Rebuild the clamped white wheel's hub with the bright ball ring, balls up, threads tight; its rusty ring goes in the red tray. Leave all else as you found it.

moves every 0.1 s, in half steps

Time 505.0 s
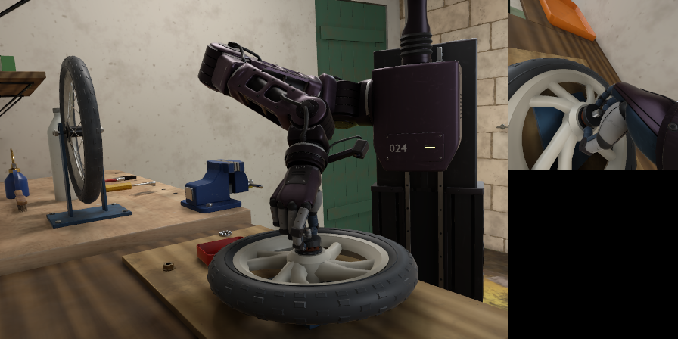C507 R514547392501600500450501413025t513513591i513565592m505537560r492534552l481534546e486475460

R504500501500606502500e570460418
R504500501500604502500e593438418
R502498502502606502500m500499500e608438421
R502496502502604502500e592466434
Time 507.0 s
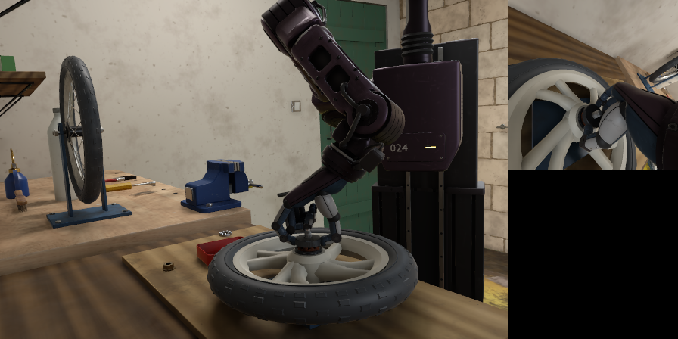C507 R514548392499600500403500524019t514517590i514560591m505536559r492534553l482533548e517461435

R502498500502398500500t500507498i501493498r500500498e436494548
R500500500502396500500i501492498r500500498l500500498
R502500500500396498500t500508498i502491497m501500498r500500498l500500498e410522565
R504500499500398498500m501500498r500500498e392554577
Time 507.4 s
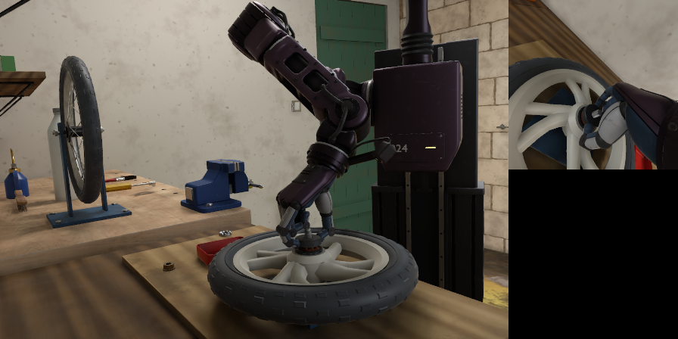C507 R514547392500600501418500442018t514518590i514560591m505536555r492534550l482533545e502462446

R504500499500398498500m500500498r500500498l500500498e390578587
R504500499500396500500i501490497m500501498r500501498l500501498e409576590
R504500499498398500500e437558579
R504500499498404500500
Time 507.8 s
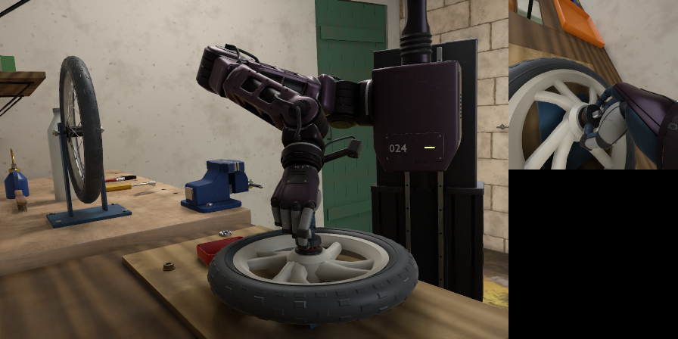C507 R514547392499600500480500402018t513518591i514560591m506537553r492534548l482534543e483476463

R504500501500414498500
R504500501502424498500r500501499l500501499
R502500502500430500500e496502511
R504500499500434500500e486540511
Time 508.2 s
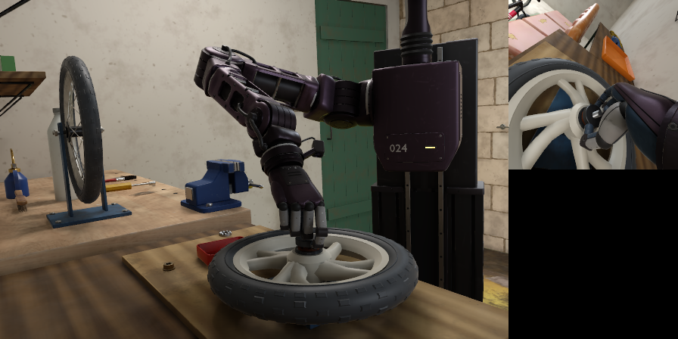C507 R514547392499600500535500406018t513518591i514560591m506537553r492535547l482535543e481475469

R504500499500436500500e479572510
R502500502500428500500e484586501
R502500502500414500500
R504500501500402500500
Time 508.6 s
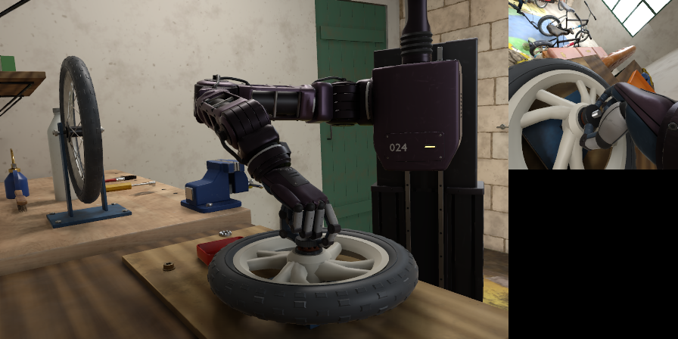C507 R515547392500600501580501439018t514518591i514560592m506537553r492535547l482535542e479491468

R504500501500398500500
R505500503500404500500e531522433
R505500503500420500500
R505500503500434500500
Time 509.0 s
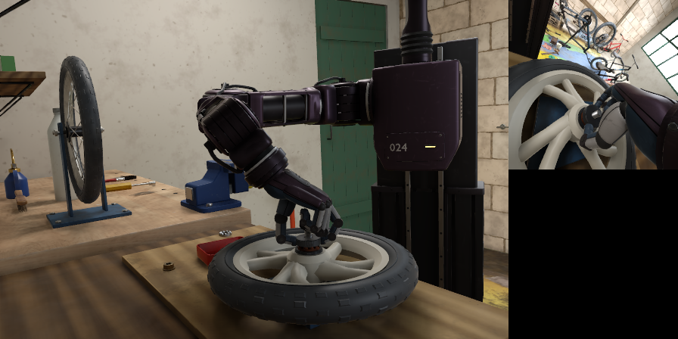C507 R515547392501600500600499499018t514518591i514560592m506537553r492535547l482535542e485496455

R505500503500442502500
R503500504498462502500e531434460
hold
hold
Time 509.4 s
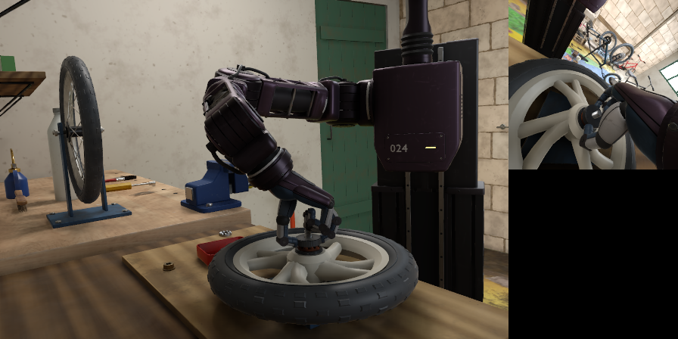C507 R515547392501600500598499521018t514517591i514559592m506537553r492535547l482535542e490489448

R502500502500500502500
R502500502
Rt500507498i501493497r499501500
R502500502500502502500t500503499i500497499r500501500
R502500502500508502500t500499500i500501500r500499500
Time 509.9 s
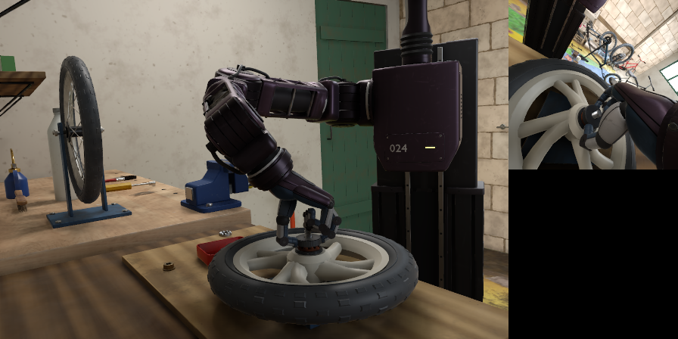C507 R515547392501600500598499521018t514517591i514559592m506537553r492536547l482535542e490489448

R500500502500540502500t500497500i500503500r500499500
R500500502500580502500t499495500i500504500
R500500502500602502500
R500498502498604502500
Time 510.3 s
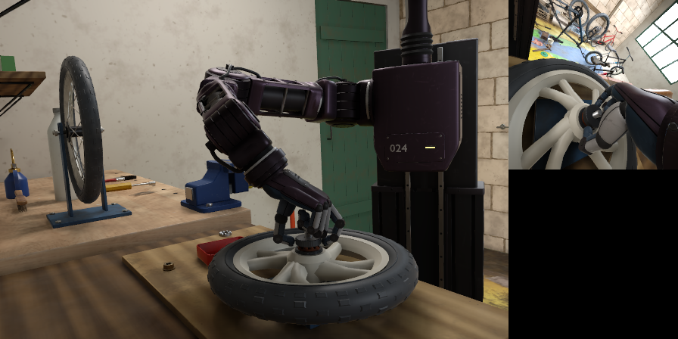C507 R515547392500600501597501474025t513513591i514564592m506537553r492535547l482535542e484486458

R500498500498604500500t500501500i499502500m500500502r500500501l500500501
R502498500498600500500t500501500e492448544
R502498500498580500500
R504498501498554498500m500499501
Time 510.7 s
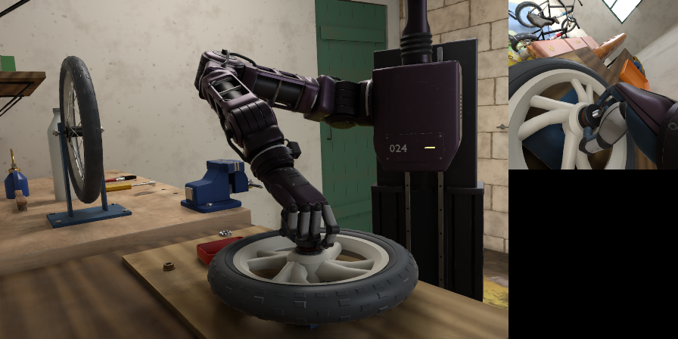C507 R514548392499600501557501418026t513513591i513566592m506537555r492535548l482535543e482476467

R504498501498542500500
R502498502500538500500e539430479
R503498504500538500500e528454487
R503500504500542500500e502494502
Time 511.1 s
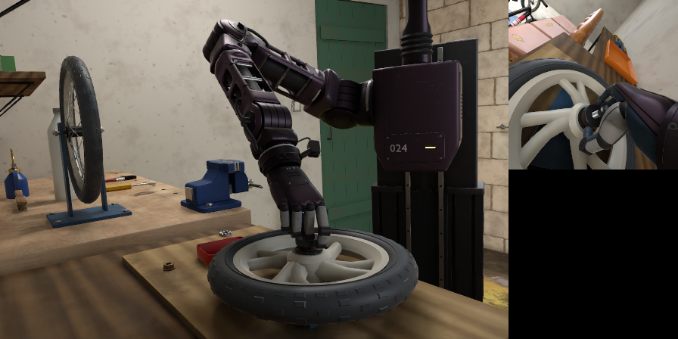C507 R514547392500600501534501406025t513513591i513566592m506537555r492535548l482535543e488464464

R503502504500554500500e474540515
R502500502500564502500m500500499e464566515
R502500500498574502500e470574503
R502500500498588502500e490556479
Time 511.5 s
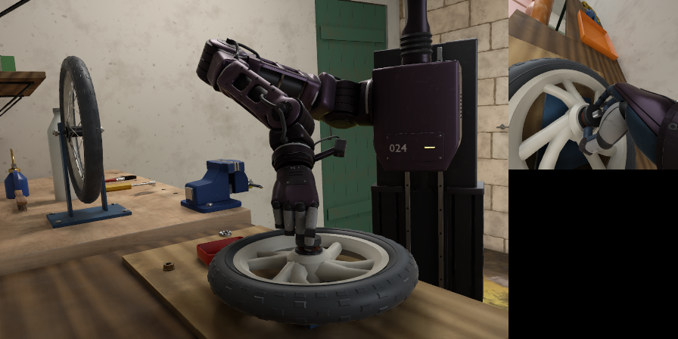C507 R514547392500600501487501401026t513513591i513566592m505537554r492535548l482535543e483474465

R500498502498600502500
R502498502498604502500e538494432
R504498501500606502500m500500504r500500502l500500501e566456417
R502500502502606502500m500500505r500500503l501498503e590432414
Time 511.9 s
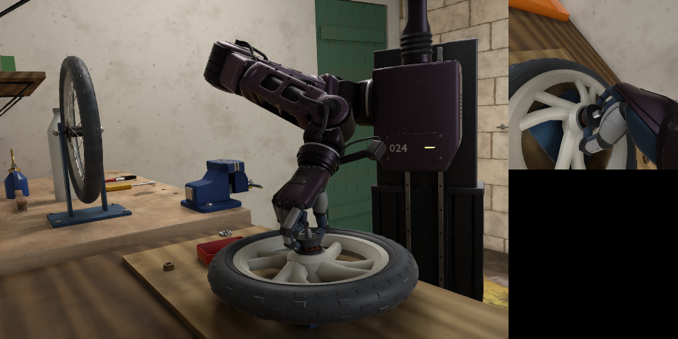C507 R514548392501600500430500428026t513513591i513566592m505537554r492535548l482535543e490474452

R502498502502606502500m500500503r500500503e607430419
R502500502500606502500m500500503r500500502e599456431
R502500502500604502500m500500504r500500502l500500501e585482442
R504500501502604502500m500500504l500500501e574496450
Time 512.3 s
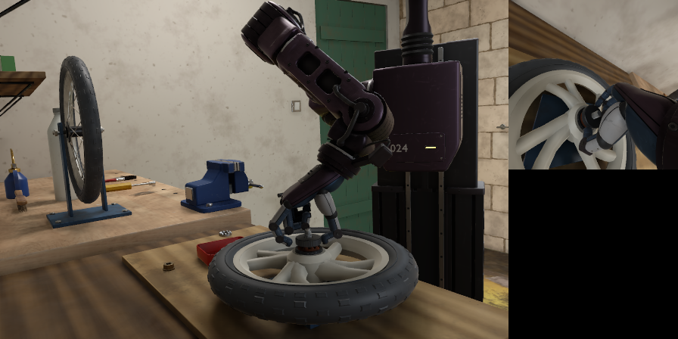C507 R514547392500600499400500506026t513513591i513566592m505537558r492535552l482533546e510464438

R506498499502590500500m500500504l500500501e564500460
R506498499502550500500m500500503r500499501l500500501
hold
hold
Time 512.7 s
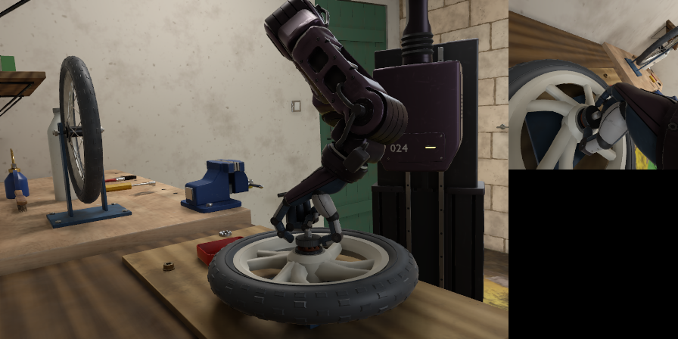C507 R514547392500600500411500546026t513513591i513566592m505537562r492534553l482533547e518464433

Rt501503500i501496500m500500502r500500502l500500502
R504502499500498500500t501505500i501495500m500500501
R502502500500496500500i501495500
R502500500500496500500t500498500m500500499
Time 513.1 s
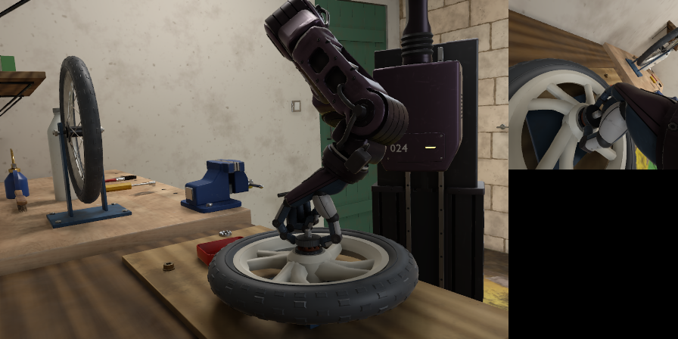C507 R515547392500600500411500545021t513516591i514562592m505537563r492534555l482533549e518464433

R502500502500496500500t500501499i500497499
R502500500500490500500t500505498i500495497m500500497r500500497l501500498
R502498500500456500500t500505499
R500498500500420500500t501506499i501494499m500500497
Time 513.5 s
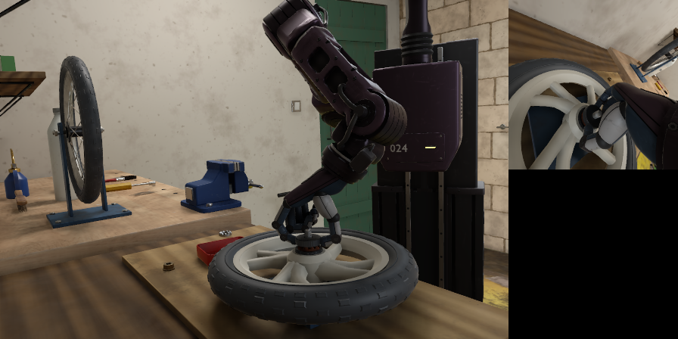C507 R515548392500600500405500531020t514516590i514560590m505537561r492534553l482533548e517462434

R500498500502402500500t500507499i501493499r500500498l500500498e455480541
R500498500502398500500t500508498i501493498m500500497r500500498e432498549
R502498500500398500500i501492497r500500498l500500498e419512557
R502500500500396500500m500500497r500500498l500501498e401538571
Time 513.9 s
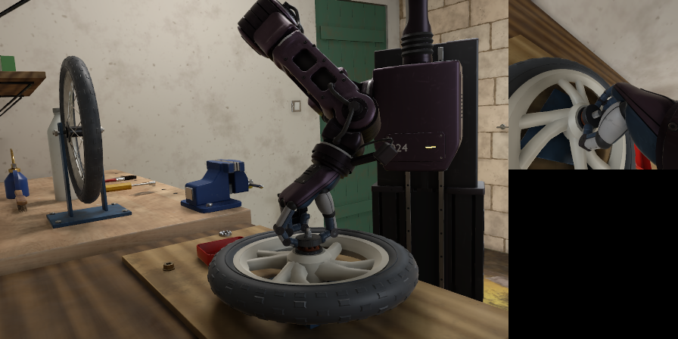C507 R514547392500600501405500468019t514517591i514559591m505537559r492534551l482533546e504461444

R504500497500396500500r500500498e391566583
R504498497498396498500m500500498r500500498l500501498e400578589
R504498497498398498500m500500498r500501498e422572585
R504500499500398500500
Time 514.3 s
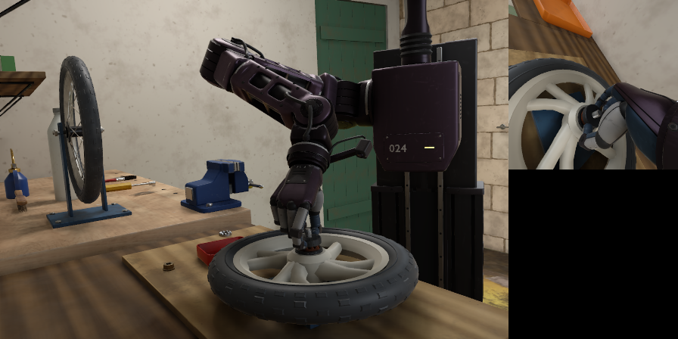C507 R514547392500600500462500408019t514517591i514560591m505538556r492534549l482534544e484475462

R502500500500408500500t499507498m500500498l500501499
R504500501500420500500
R502500502500426500500m500500498r499501499
R502498500500430500500e490524510
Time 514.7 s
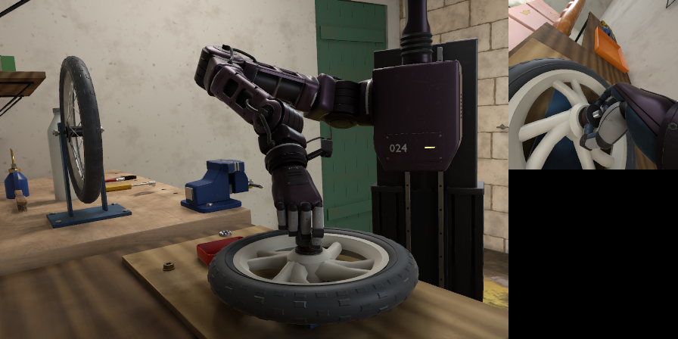C507 R515547392500600501523501403018t513518591i514560591m505538553r492535548l482535543e482475468

R502498500498434500500e480562512
R502500500498432500500e481580508
R502500500500418500500t499506498i501492498
R502498502500404500500
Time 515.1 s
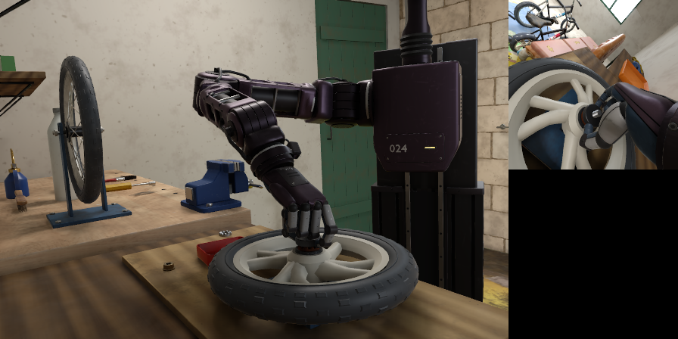C507 R515547392500600500568500427018t514518591i514560591m505538553r491536547l482535543e479489468

R504500501500396500500t499507498i501491497
R504500501500398500500
R504498501500414500500
R504500501500430502500
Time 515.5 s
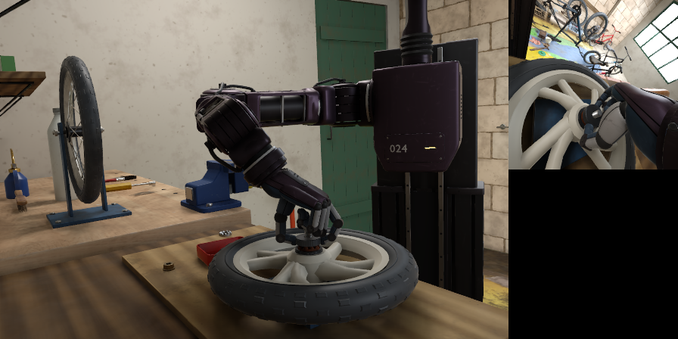C507 R515547392501600499599499488018t513518591i514560592m505538553r491536547l482535543e484497457

R504500501502438502500
R502500502502452502500e540432450
hold
R502498502t500504499i501493498
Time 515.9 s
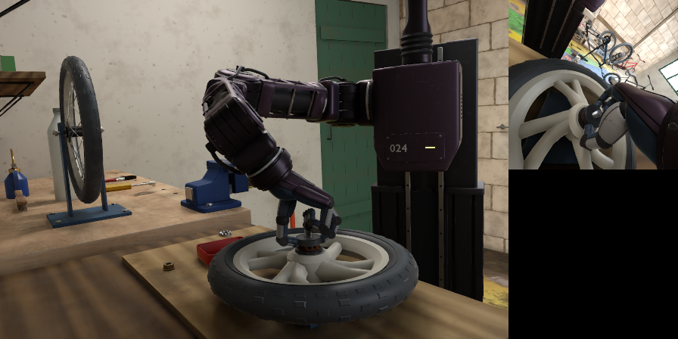C507 R515547392500600500598500520018t513518591i514560591m505538553r491536547l482535543e490489448

R502498502500498502500t500502499i501496499
Rm500500501
Rr500500501l500499501
Rm500500502
Rt499502499
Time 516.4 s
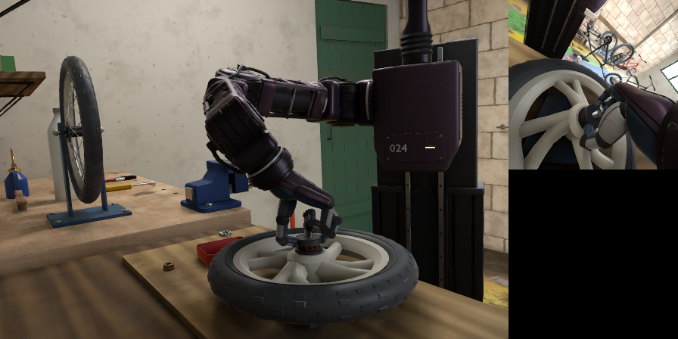C507 R515547392500600500598500521019t514517591i514560592m505537554r491535548l481534544e490489448

hold
hold
R505500503500502500500t499501499i500497499
R504500501500510500500t501500500i500499500
R502498502500544500500t500498500i500502500e478486535
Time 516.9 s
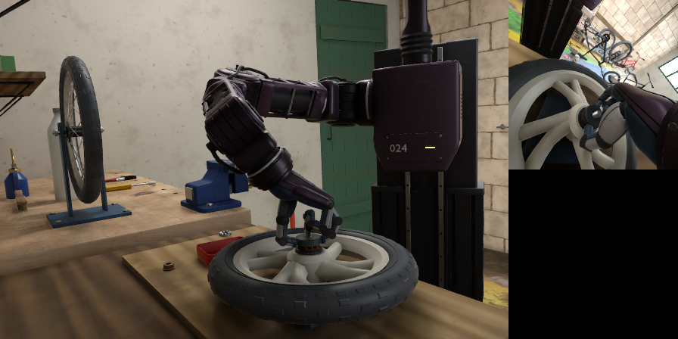C507 R515547392500600500599500514020t513516591i514561592m505538555r491536548l481534544e490488448

R502500502498580502500t500496500i500504500
R500500502498600500500e455486577
R500498502500604500500
R500498502500604500500i500501500
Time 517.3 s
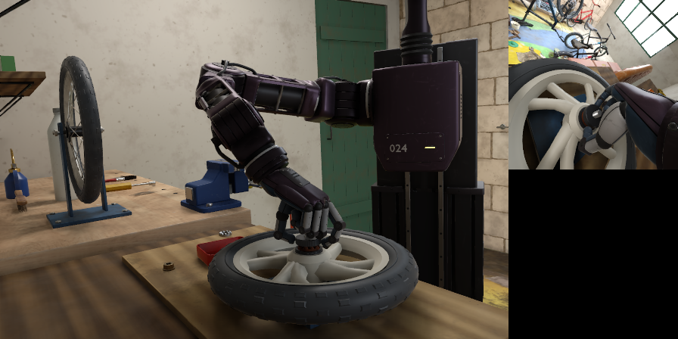C507 R515547392499600501584502446026t513513591i514564592m505538555r491536548l481534544e482484462

R502498502498598500500e495444540
R504498501498576498500
R504498501498554498500
R502500500498540500500
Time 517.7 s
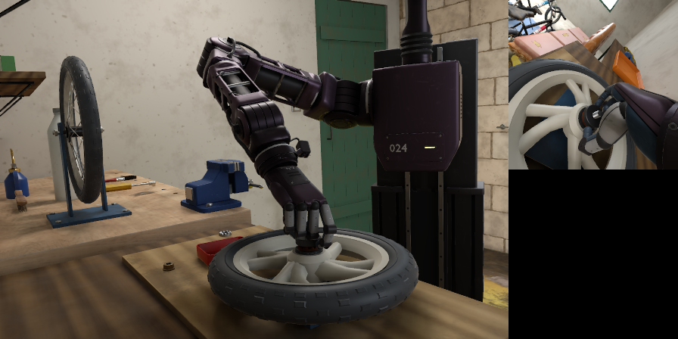C507 R515547392500600500546500411026t513513591i514565592m505538555r491536548l481534544e484471466

R502500502500538502500m500500499e535440481
R502500502500538500500e523464490
R505500503502544500500e497502505
R503500504502556500500m500499500e471546518
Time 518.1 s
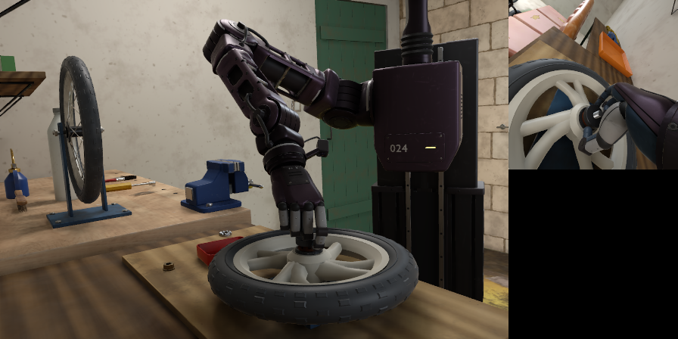C507 R515547392500600501523501403026t513513591i514565592m505538554r491536548l481534544e488464464

R502500502498568500500e462568517
R500500500496580503500m500499501e471576499
R500498500498592502500
R500500502500602500500
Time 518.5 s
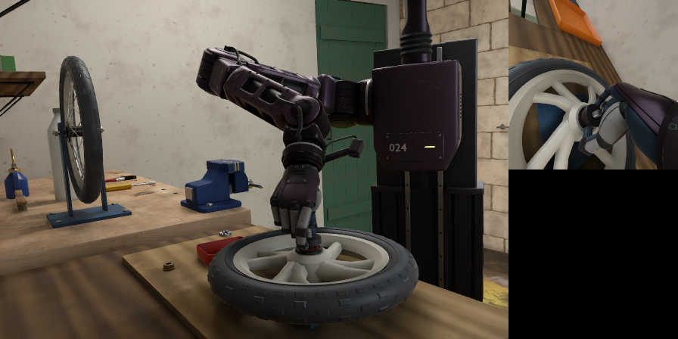C507 R514547392500600500467500406025t513513591i514565592m505537554r491536548l481534544e483477463

R502500502500606502500i500501500m500500502r500500501l500500501e546486427
R504500501502606502500m500500504r500498503l501499503e572452416
R504498501502606502500m500500503e596432413
R502498502502604502500m500500503r500499502l501499503e606436422
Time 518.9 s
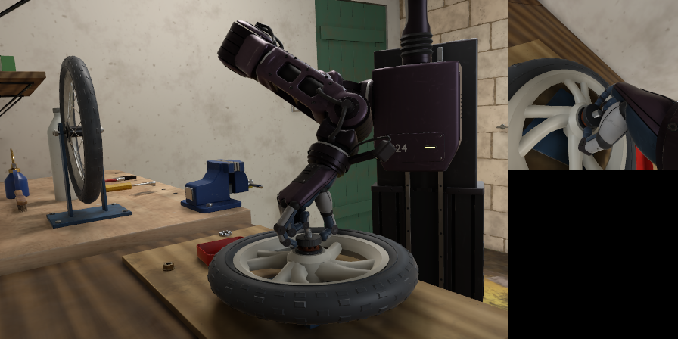C507 R515547392501600500407501463026t513513591i514565592m505537557r491534551l482533546e497469447

R502500502500608502500m500500504r500500502e599460431
R502500502500606502500m500500504l500500501e585482444
R502500502502606502500m500500504e574498450
R506498499502582500500e558502463
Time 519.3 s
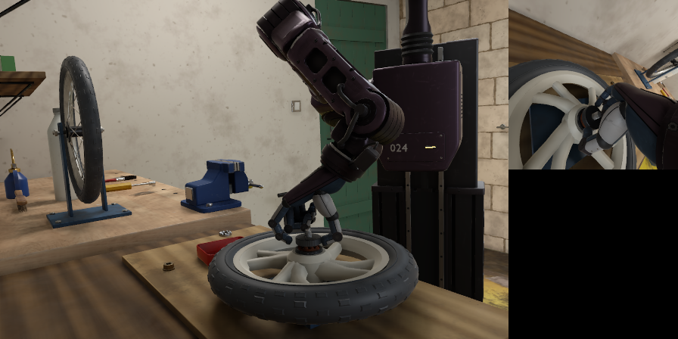C507 R514547392499600499407500537026t513513591i514565592m505537561r491534553l482533548e515463435

R508498501502540500500t500501500
hold
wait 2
Rm500499499
Rt501504500i500495500m500499501r500500503l500500502
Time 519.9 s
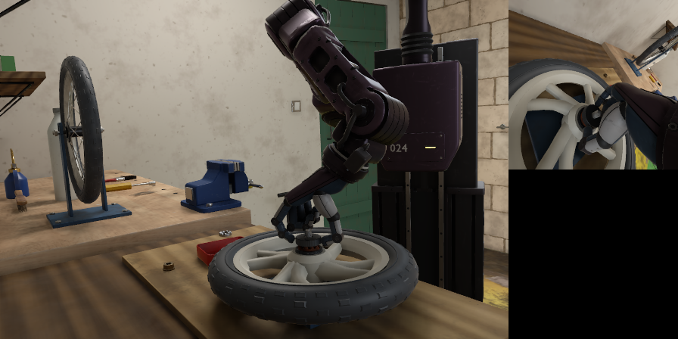C507 R515547392500600500411500546025t513514591i514565592m505537562r491534553l482533548e519463433

hold
R502500500500498500500i500495500
R502500500500496500500t500499500i500499500
R502500502500496500500t500502499i501497499m500500499r500500499
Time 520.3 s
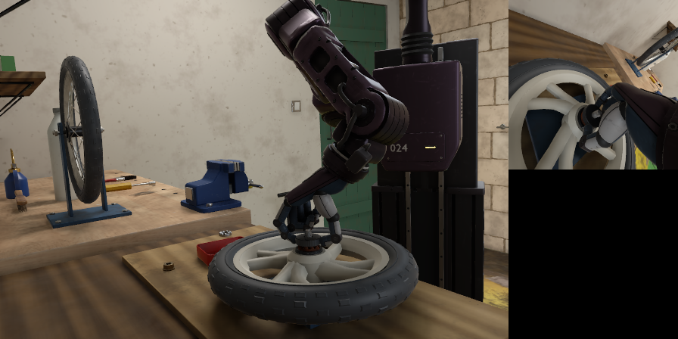C507 R515547392500600500410500545020t514516591i514561592m505536563r491534555l482533550e518463433

Rt500505498i501494497m500500497r500500497l501500498
R502500500500490500500t500508498i501492497
R502498500500456500500t500505499i501494498m500500497
R500498500500420500500t500506499i501494499m500500497r500500498l501500498
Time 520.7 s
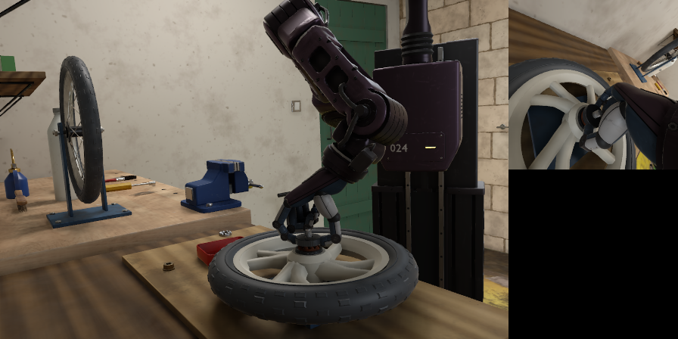C507 R515547392500600500407500538019t514517590i514560591m505537560r491534553l482533548e517462434

R500498500500402500500r500500498e453482541
R502498500500398500500t500507498i501493498m500500497r500500498l500500498e430500549
R502500498500396500500t500508498i501492497r500500498l500500498e417514558
R502500500500396500500i501491497m500500497r500500498e401538571
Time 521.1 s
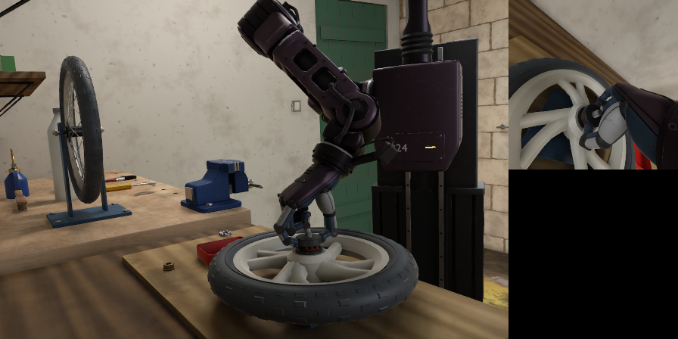C507 R515547392500600500405500468018t514518590i514560591m505537557r492534551l482533546e504461444

R504500499500396500500r500501498l500500498e391566583
R504500499500396498500m500500498r500501498l500501498e398578590
R504498499500398498500m500501498e422570585
R504498499498400500500
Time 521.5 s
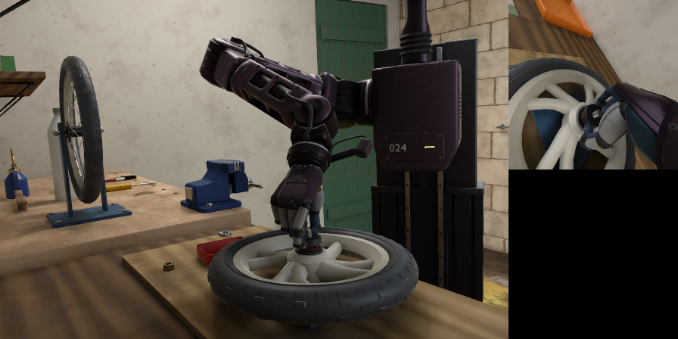C507 R514547392500600501463501407018t514518590i514560591m505537554r492534548l482534543e484474462

R504500499498410500500
R504500501500420500500r500501499l500501500
R504500501500426500500e498492513
R504500499500432500500e490520512
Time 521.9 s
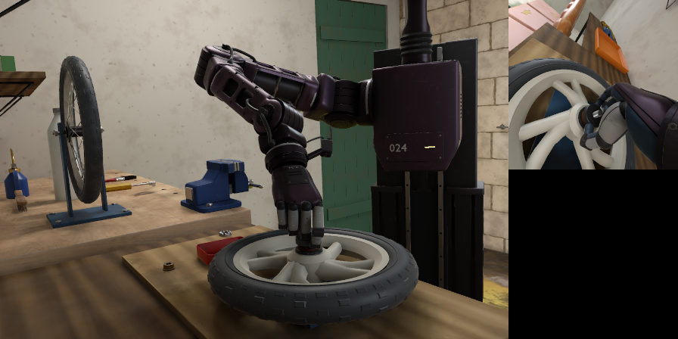C507 R515547392500600500523501403018t513518590i514560591m505538553r492535547l482535543e482475468

R504498499500436500500e480558514
R504498499500432500500e481584506
R504500501500418500500
R504500501500404500500
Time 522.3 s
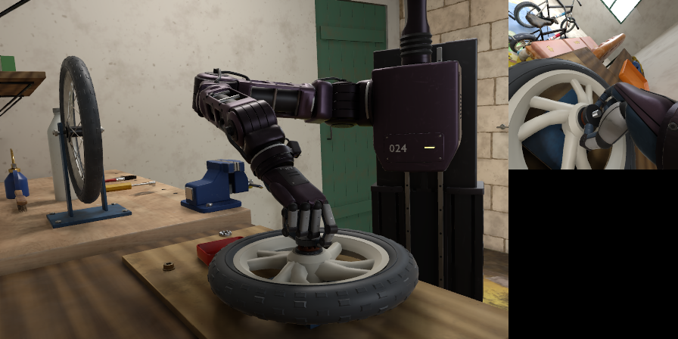C507 R515547392500600500568501427018t514518591i514560591m505538553r492535547l482535543e479489469

R504500501500396500500
R505500503500398500500
R507500503500412500500
R505500503500430500500
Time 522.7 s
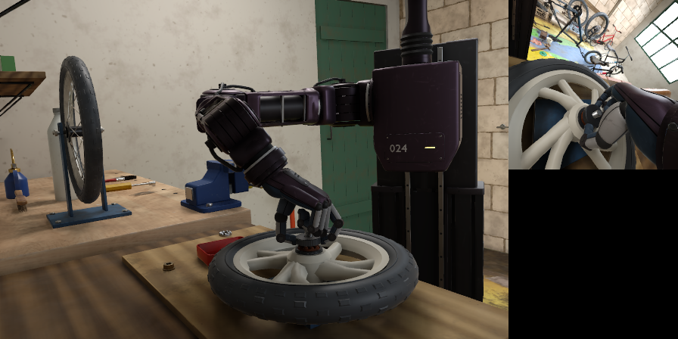C507 R515547392500600500599500489018t514518591i514560591m505538553r492535547l482535543e484497456

R507500503500438500500
R505498503500454502500e536430455
hold
hold
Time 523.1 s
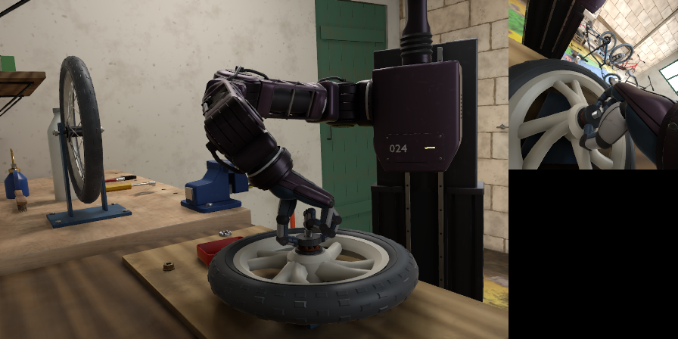C507 R515547392501600500598499521019t514517591i514559591m505538553r492535547l482535543e490489448

hold
Rt501506498i501494498r500501500
R502500502498510502500t500502500i500498500r500501500
R502500502498544502500t500499500i500501500r500499500
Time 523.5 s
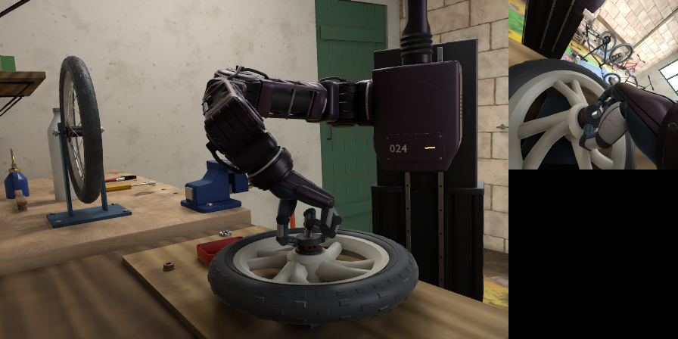C507 R515547392501600500598499519019t514517591i514560592m505538553r492536547l482535543e490489448

R501500504501582504500t500496500i500503500r500499500
R500500502500602502500t499496500i499504500
R500500502500606500500
R500500502500606500500t500499500i500502500m500500501r500500501l500500501
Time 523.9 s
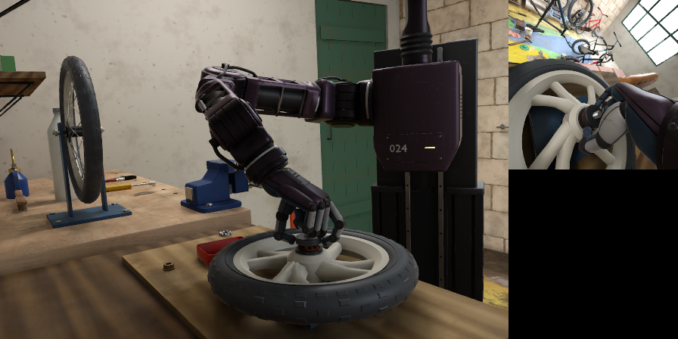C507 R515547392500600500593501464025t513513591i513563592m505538553r492535547l482535543e482485462

R502498500498600500500m500499504r500500503l500498502
R504496499498576500500m500500504r500499503l500498503
R504496501498554500500m500499505
R502500502498542500500m500500503r500500502
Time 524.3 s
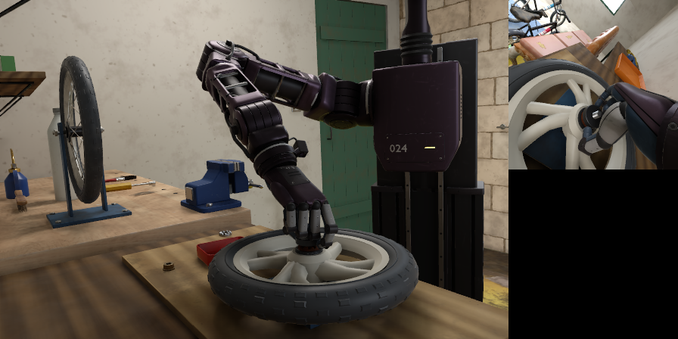C507 R515547392500600500550501413025t513513591i514565592m505537557r492534550l482533546e484471466

R502500502500538500500m500500503r500500502l501500501e534440484
R503500504500538500500m500500503e521468490
R503502506502544500500e495504505
R503504504502556500500e472544515
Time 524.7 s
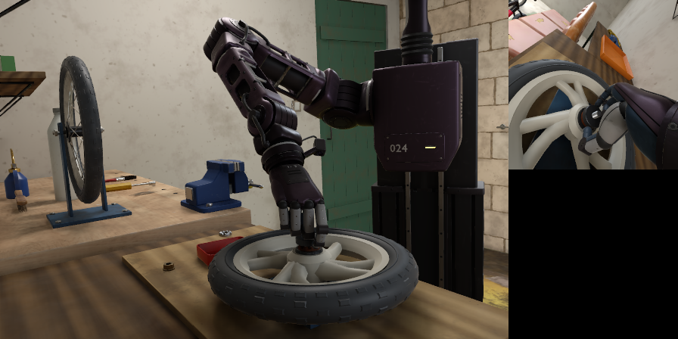C507 R515547392500600501522501403026t513513591i514565592m505537558r492534552l482533547e488464464

R502504502500564502500e464568515
R502502502498574502500e472574501
R502502502498588502500
R502502502498600502500m501499501
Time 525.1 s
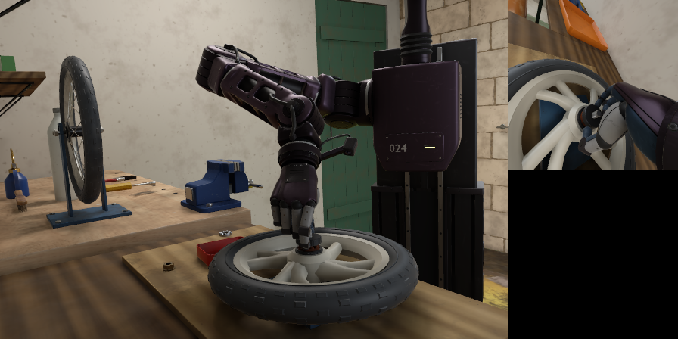C507 R514547392501600501468501405025t513513591i514565592m505537559r492534552l482533547e483476463

R504502501500604502500e542492429
R505502503500604502500e568458418
R505500503500604502500m500499500e590436416
R504498501501604504500e605434420
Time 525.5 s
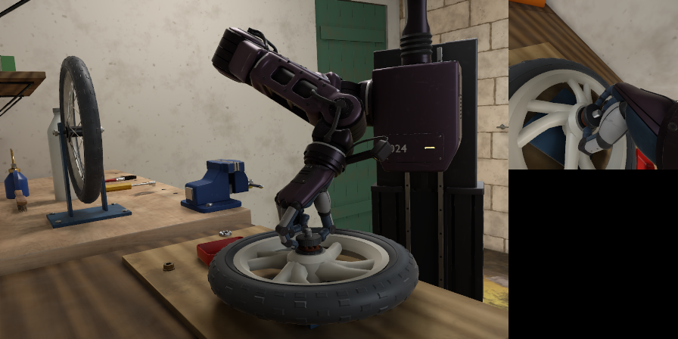C507 R514547392501600500417501445025t513513591i514565592m506537560r492534552l482533547e496469448

R502496502503606504500e597458431
R502498502502604502500e583482444
R504498501502604500500m500499499e575496452
R506498501500586500500e560500463
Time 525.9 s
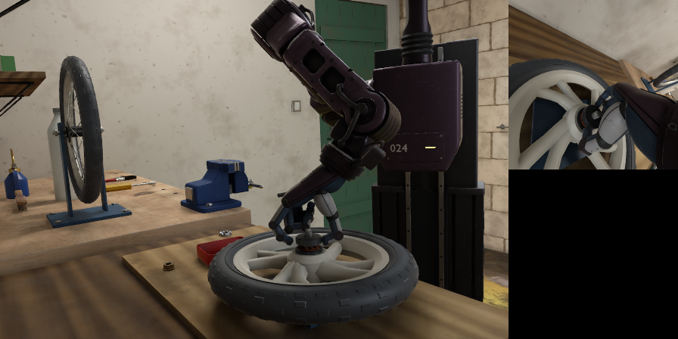C507 R514547393500600500404500527025t513513591i514565592m506536560r492534552l482533547e514463436

R508498499500546502500m499500499
Rm499500498
hold
hold
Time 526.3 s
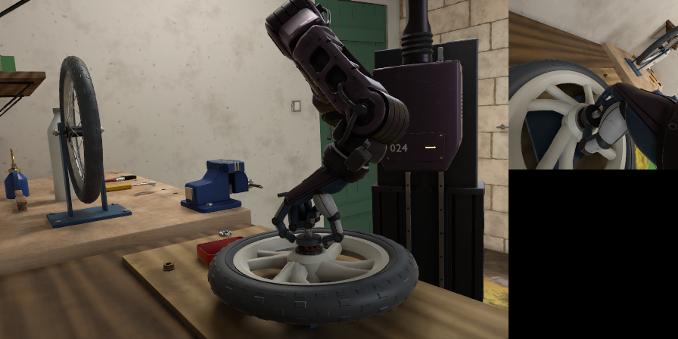C507 R515547392499600499411500546025t513513591i514565592m505536558r492534552l482533547e519463433

hold
Rt500505500i500495500m501500504r500500503l500500503
R502500502500498500500
Ri500495500m500501504
R500500500502496500500i500500499m500501503
